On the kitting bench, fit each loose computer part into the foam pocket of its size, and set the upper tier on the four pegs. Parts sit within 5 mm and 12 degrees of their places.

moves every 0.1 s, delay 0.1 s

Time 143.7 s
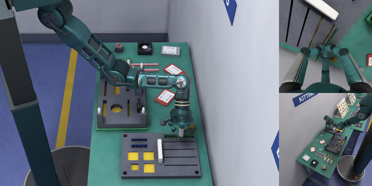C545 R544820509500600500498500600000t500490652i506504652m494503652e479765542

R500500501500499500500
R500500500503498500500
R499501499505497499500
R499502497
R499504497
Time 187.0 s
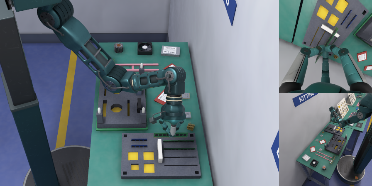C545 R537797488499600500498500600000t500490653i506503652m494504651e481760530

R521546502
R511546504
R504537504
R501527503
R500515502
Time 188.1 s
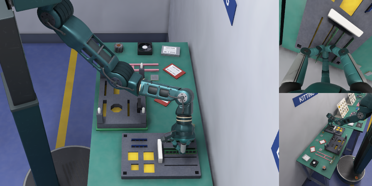C545 R544820489500600500499500600000t500490653i506503652m494504651e483758531

R502501499505500499500
R501502498
R500504497501500500500
R501504497
R500504498
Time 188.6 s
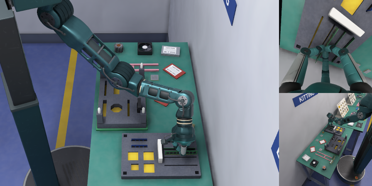C545 R545822488501600504499496600000t500490653i506503652m494504651e484756529

R500505499
R500505499
R500505499
R500505500
R500505501
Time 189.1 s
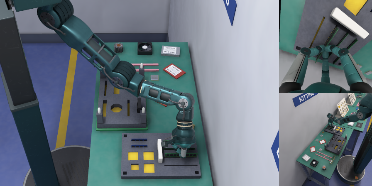C545 R545825487501600504499496600000t500490653i506503652m494504651e485755528

R500504501
R500505501
R500504501
R500503500
hold
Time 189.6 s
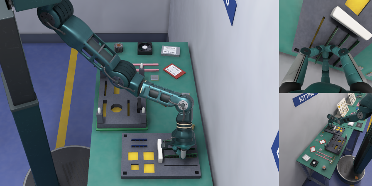C545 R545826487501600504499496600000t500490653i506503652m494504651e485755528

R500503499
R500503499
R500503499
R500504499
R499504500
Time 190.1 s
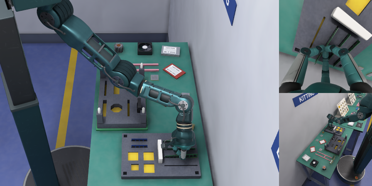C545 R545827487501600504499496600000t500490653i506503652m494503651e486754528

R500500500
hold
hold
hold
R500501500
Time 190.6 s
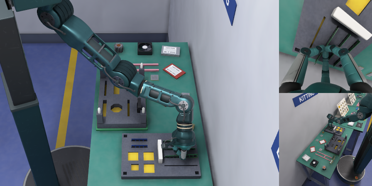C545 R545826487501600504499496600000t500490653i506503652m494503651e485754528

hold
hold
R499500500
R499498500
R499490503
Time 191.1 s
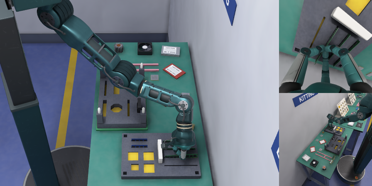C545 R545826487501600504499496600000t500490653i506503652m494504651e485755528

R499482506501499500500
R498486506
hold
hold
hold
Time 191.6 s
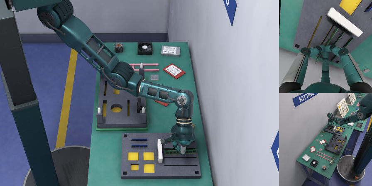C545 R544821489501600505498495600000t500490653i506503652m494504651e483757529

R501500499
R500501498500501501500
R500502496500502501500
R501502496
R500504497
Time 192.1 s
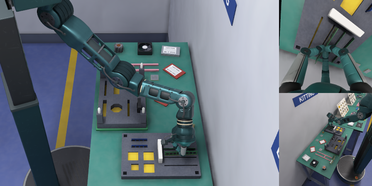C545 R545822488500600505500495600000t500490653i506503652m494504651e484756529

R500505498
R500505499
R500504500
R500505500
R500505500
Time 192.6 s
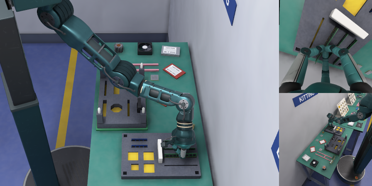C545 R545825487500600505500495600000t500490653i506503652m494504651e485754528

R500504501
R500504501
R500505501
hold
R500503500m510494494
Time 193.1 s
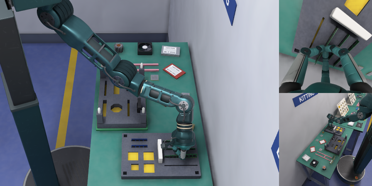C545 R545826487500600505500495600000t500490653i506503652m494503651e486753528

hold
R500504499
R499504499
R500501501
hold
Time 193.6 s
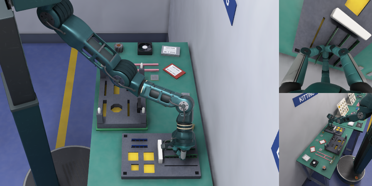C545 R545826487500600505500495600000t500490653i506503652m494504651e486753527

hold
hold
hold
hold
R499501501
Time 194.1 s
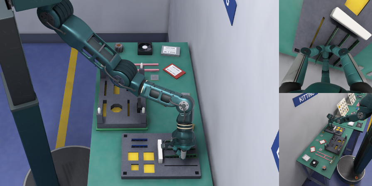C545 R545826487500600505500495600000t500490653i506503652m494503651e486753527

R499499501
R498491504
R498483506
R498486505501500500500
R499495503
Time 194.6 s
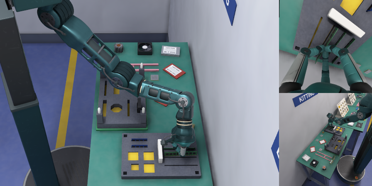C545 R544822489500600506500494600000t500490653i506503652m494504651e484757529

hold
hold
hold
hold
R500498499
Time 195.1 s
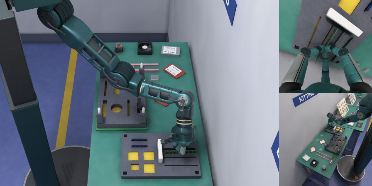C545 R544822489500600506500494600000t500490653i506503652m494504651e484756529

R501497498
R502498497
R502501497
R501504497
R500505497
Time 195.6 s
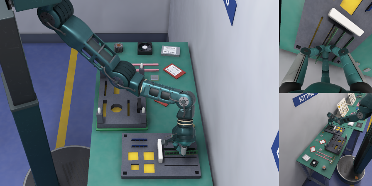C545 R545822488500600506500494600000t500490653i506503652m494504651e485755528

R499504498
R500504499
R500505500
R500505500
R500505500
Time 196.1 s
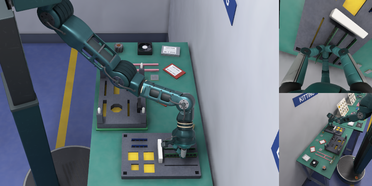C545 R545824487500600506500494600000t500490653i506503652m494504651e485754527

R500505500
R500505501
R500504501
R500503500
R500503500
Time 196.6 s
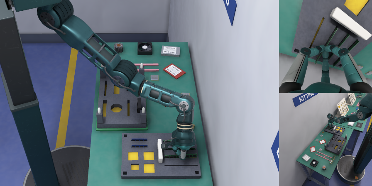C545 R545826487500600506500494600000t500490653i506503652m494504651e486753527

R500503499500500501500
hold
R499503499
R499504499
R499504499
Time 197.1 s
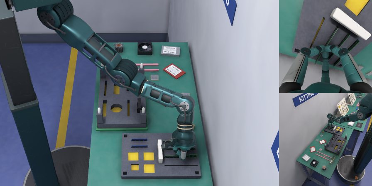C545 R545826487500600506500494600000t500490653i506503652m494504651e487752527

R499505500
R499506500
R501501500500500500500
R500500500
hold
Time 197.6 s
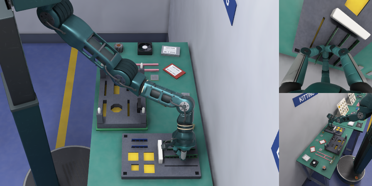C545 R545826487500600506500494600000t500490653i506503652m494503651e487752527

hold
hold
hold
R499501500
R498503500
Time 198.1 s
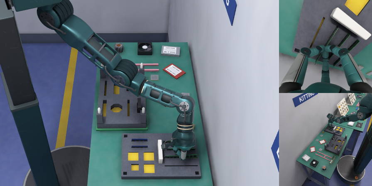C545 R545826487500600506500494600000t500490653i506503652m494504651e487752527

R498505500501500501500
R498505501
R498505502
R498505503
R498505504
